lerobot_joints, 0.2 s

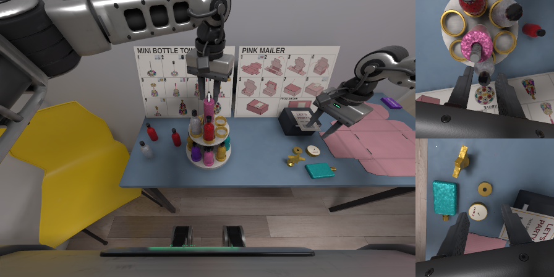R joints 113 69 -124 102 -84 76 -86, 418 -368 142, 0 0 -100, 89 45 0, 46. L joints 98 9 -91 75 -82 93 -137, 477 -5 226, -1 1 -100, 39 92 1, 32. Torso joints 385. Base. Head 0 53. Camera 114 0 490, 61 0 -80, 0 -100 0
{"right_j1.pos": 113.3, "right_j2.pos": 68.8, "right_j3.pos": -124.2, "right_j4.pos": 102.5, "right_j5.pos": -84.2, "right_j6.pos": 76.4, "right_j7.pos": -86.5, "right_grip.pos": 41, "left_j1.pos": 98.3, "left_j2.pos": 8.7, "left_j3.pos": -91.3, "left_j4.pos": 74.7, "left_j5.pos": -81.8, "left_j6.pos": 92.9, "left_j7.pos": -137.0, "left_grip.pos": 29, "t1.pos": 384.6, "forward.pos": 0.0, "left.pos": 0.0, "turn_left.pos": 0.0, "pan.pos": -0.1, "tilt.pos": 52.7}

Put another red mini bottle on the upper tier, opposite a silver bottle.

{"right_j1.pos": 113.3, "right_j2.pos": 68.8, "right_j3.pos": -124.2, "right_j4.pos": 102.5, "right_j5.pos": -84.2, "right_j6.pos": 76.4, "right_j7.pos": -86.5, "right_grip.pos": 41, "left_j1.pos": 98.7, "left_j2.pos": 8.7, "left_j3.pos": -91.1, "left_j4.pos": 74.5, "left_j5.pos": -81.6, "left_j6.pos": 93.3, "left_j7.pos": -137.1, "left_grip.pos": 29, "t1.pos": 384.6, "forward.pos": 0.0, "left.pos": 0.0, "turn_left.pos": 0.0, "pan.pos": -0.1, "tilt.pos": 52.6}
